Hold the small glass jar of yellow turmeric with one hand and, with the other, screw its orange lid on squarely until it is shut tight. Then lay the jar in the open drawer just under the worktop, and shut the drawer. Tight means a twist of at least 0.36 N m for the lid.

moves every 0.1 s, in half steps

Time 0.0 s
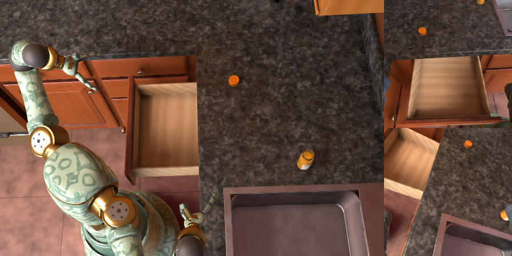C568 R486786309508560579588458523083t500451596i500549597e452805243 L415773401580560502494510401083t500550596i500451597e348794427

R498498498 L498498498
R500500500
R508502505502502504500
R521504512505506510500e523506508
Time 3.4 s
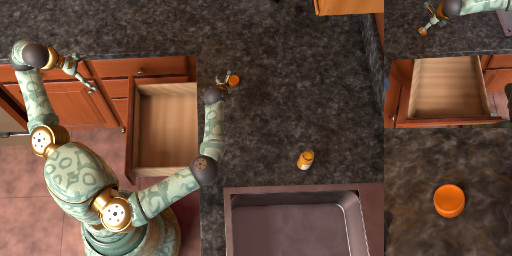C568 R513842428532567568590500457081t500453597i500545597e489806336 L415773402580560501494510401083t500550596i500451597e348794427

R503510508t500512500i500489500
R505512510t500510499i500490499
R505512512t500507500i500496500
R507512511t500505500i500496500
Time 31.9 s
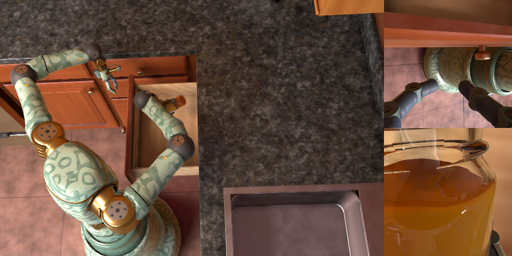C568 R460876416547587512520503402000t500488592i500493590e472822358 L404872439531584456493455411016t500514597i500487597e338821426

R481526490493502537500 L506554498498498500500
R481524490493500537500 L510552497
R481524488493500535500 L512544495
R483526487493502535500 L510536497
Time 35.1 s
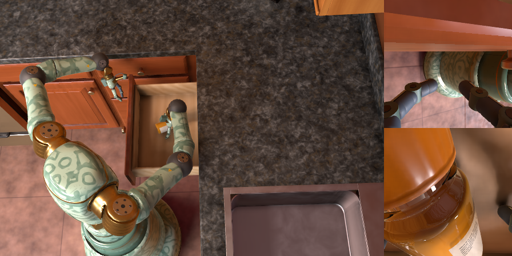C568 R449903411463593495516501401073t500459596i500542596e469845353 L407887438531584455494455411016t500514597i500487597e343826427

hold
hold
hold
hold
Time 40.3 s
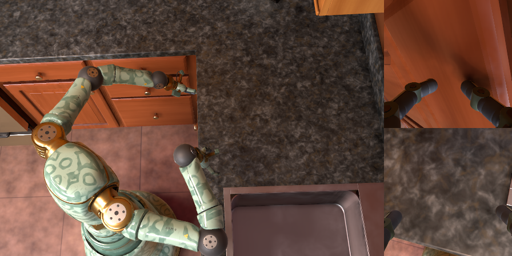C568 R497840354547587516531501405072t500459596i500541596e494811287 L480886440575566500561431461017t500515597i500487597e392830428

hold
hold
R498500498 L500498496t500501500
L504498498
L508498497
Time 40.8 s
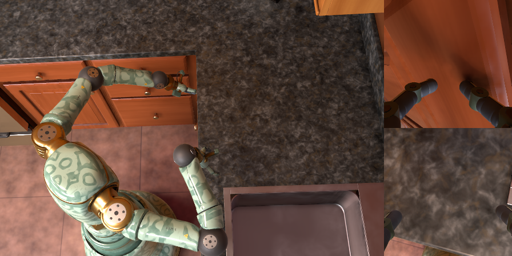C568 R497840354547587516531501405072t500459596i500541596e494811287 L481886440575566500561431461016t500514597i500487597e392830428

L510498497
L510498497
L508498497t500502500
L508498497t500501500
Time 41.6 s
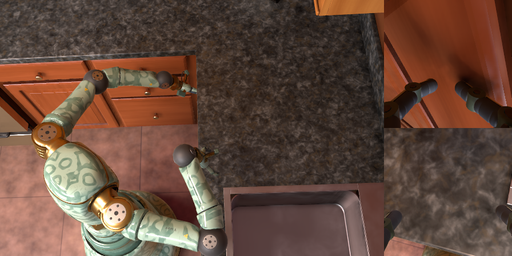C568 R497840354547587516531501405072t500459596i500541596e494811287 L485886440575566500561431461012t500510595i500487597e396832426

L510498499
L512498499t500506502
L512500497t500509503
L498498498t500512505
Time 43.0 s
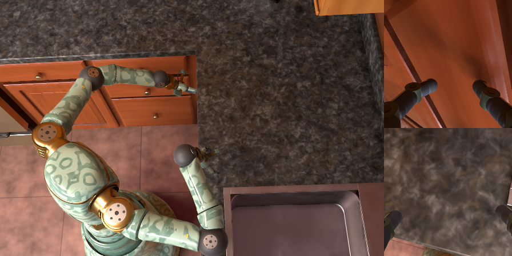C568 R497840354547587516531501405072t500459596i500541596e494811287 L480885440575567498560431459029t500527598i500487597e391830428

L434478497506528503500t500490499
L440480499506528505500t500487498
L454484498504522504500t500488498
L468488497502516502500
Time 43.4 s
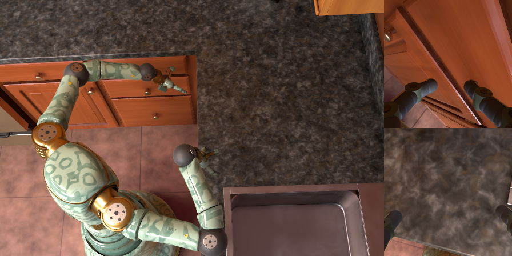C568 R497840354547587516531501405072t500459596i500541596e494811287 L467881440571569487553435445018t500516597i500487597e378829432

L482492497502510502500
hold
hold
Lt500502500i500498500
L498498498t500514500i500486500
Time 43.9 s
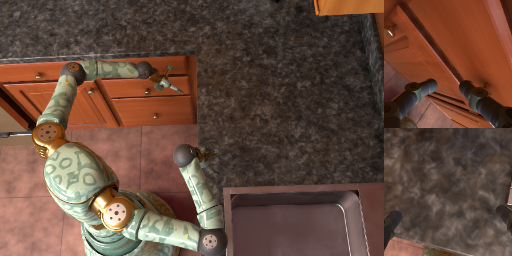C568 R497840354547587516531501405072t500459596i500541596e494811287 L465880440570570484551436442017t500514597i500487597e377829432

Lt500522500i500478500
hold
Lt500510499
hold
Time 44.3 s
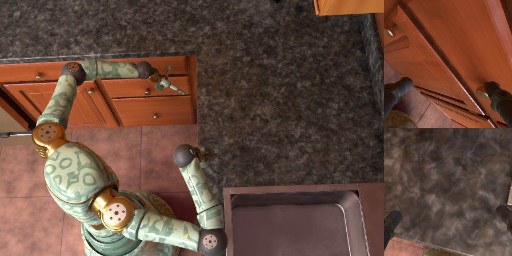C568 R497840354547587516531501405072t500459596i500541596e494811287 L465880440570570484551436442057t500535597i500467597e377829432

hold
hold
hold
hold
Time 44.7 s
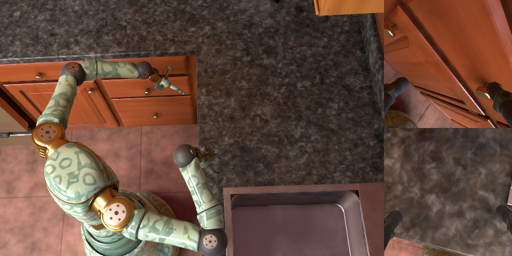C568 R497840354547587516531501405072t500459596i500541596e494811287 L465880440570570484551436442059t500535596i500465597e377829432

hold
hold
hold
hold
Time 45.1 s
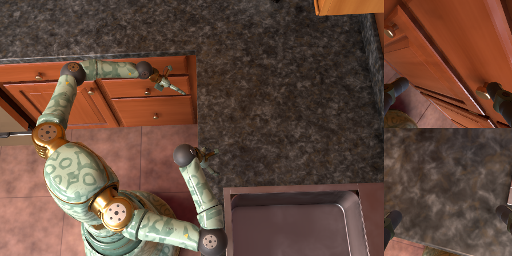C568 R497840354547587516531501405072t500459596i500541596e494811287 L465880440570570484551436442060t500535596i500465597e377829432

done
